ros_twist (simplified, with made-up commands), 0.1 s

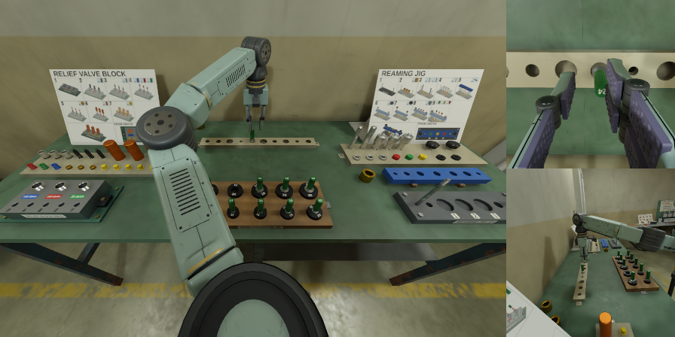R 826 -9 112, -1 -1 -100, 0 100 -1, 29. Base. Head 0 46. Camera 237 0 475, 69 0 -72, 0 -100 0

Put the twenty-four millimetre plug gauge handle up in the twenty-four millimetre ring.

twist: {linear: {x: 0.054, y: 0.037, z: -0.015}, angular: {x: 0.00, y: 0.00, z: 0.00}}
gripper: {position: 0.029}
cmd_vel: {linear: {x: 0.000, y: 0.000}, angular: {z: 0.00}}
head: {pan: 0.00, tilt: 0.00}
